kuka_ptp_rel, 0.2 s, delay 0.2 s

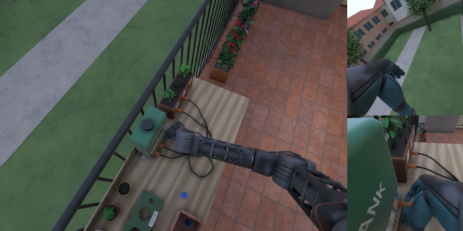R joints 19 29 -59 96 2 -64 127, 480 -82 43, 21 54 -82, 60 -73 -32, 0, tips 13 35 106, 18 57 110, 6 45 63, -10 43 56. L joints -17 130 43 90 113 -74 27, 535 341 716, 0 0 -100, -100 0 0, 96, tips 15 12 123, 21 -106 124, 4 -106 125, -13 -107 122. Torso joints 560. Base. Head -19 66. Camera 215 -20 850, 39 -13 -91, -32 -95 0

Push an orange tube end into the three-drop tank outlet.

R: PTP_REL {A1 -0.39, A2 1.30, A3 -0.06, A4 0.72, A5 0.94, A6 0.90, A7 -1.18}
R: GRIP(0.0)
L: PTP_REL {A1 0.06, A2 -0.08, A3 -0.03, A4 0.22, A5 -0.01, A6 0.00, A7 0.14}
